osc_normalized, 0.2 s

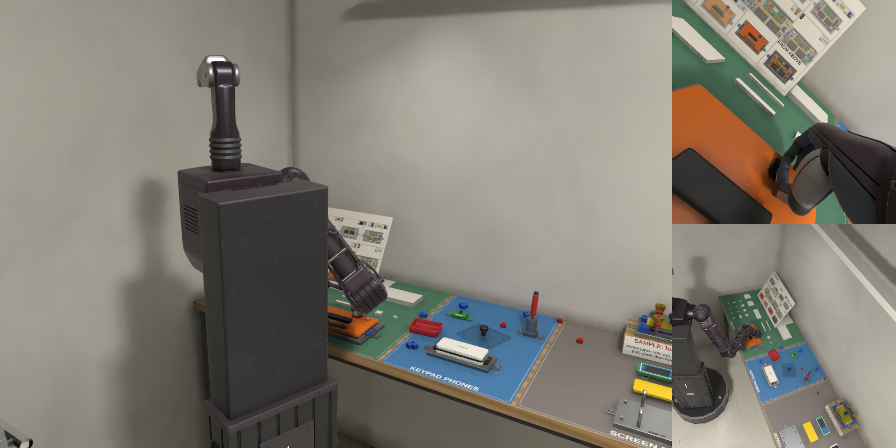R 217 -517 16, 0 0 -100, 33 -94 0, 0, tips 14 33 89, 17 42 90, 5 36 59, -8 34 53, -18 33 48. Base. Camera -965 506 754, 76 -60 -27, -62 -79 1

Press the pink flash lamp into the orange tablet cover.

[-0.001, 0.001, -0.003, 0.000, 0.000, 0.000, 1.00, 0.000, 0.018, -0.009, 0.000, -0.019, -0.014, 0.000, 0.001, -0.021, 0.000, -0.001, -0.009, 0.005, 0.000, -0.012, 0.000, 0.000, 0.000]
